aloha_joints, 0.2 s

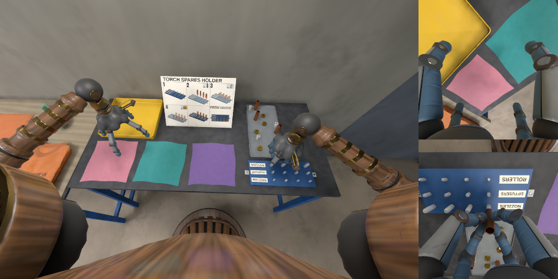R joints 85 60 -108 132 56 -97 4, 449 -329 109, 0 0 -100, 71 71 0, 17, tips 0 -17 179, 21 0 178, 0 19 179, -17 0 178. L joints 84 67 -95 119 67 -97 125, 528 442 168, 0 0 -100, 0 -100 0, 195, tips 0 110 179, 110 0 179, 0 -110 179, -110 0 179. Torso joints 469. Base. Camera 103 3 848, 51 2 -86, 3 -100 0
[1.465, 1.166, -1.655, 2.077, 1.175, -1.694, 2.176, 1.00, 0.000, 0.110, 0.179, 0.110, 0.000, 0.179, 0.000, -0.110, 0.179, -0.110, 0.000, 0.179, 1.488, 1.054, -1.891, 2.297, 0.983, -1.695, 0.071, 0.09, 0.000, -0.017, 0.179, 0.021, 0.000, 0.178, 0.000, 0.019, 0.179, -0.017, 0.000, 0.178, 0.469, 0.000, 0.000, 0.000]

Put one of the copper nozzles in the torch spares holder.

[1.464, 1.166, -1.655, 2.077, 1.175, -1.694, 2.176, 1.00, 0.000, 0.110, 0.179, 0.110, 0.000, 0.179, 0.000, -0.110, 0.179, -0.110, 0.000, 0.179, 1.490, 1.053, -1.895, 2.296, 0.978, -1.692, 0.069, 0.01, 0.000, -0.002, 0.171, -0.001, 0.001, 0.165, 0.001, -0.003, 0.166, 0.003, 0.000, 0.166, 0.469, 0.000, 0.000, 0.000]
